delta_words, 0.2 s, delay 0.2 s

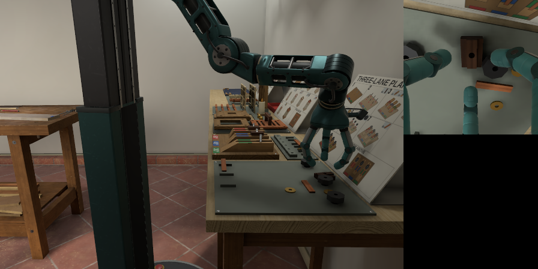R 324 268 700, 0 100 0, -37 0 -93, 51, tips 0 -34 153, 30 17 152, -29 17 152. Base. Camera 321, 0 26 96, 100 1 0

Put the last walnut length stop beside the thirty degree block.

R right 1 down 32 near 1 open 1i500500500m499500500 B500500500
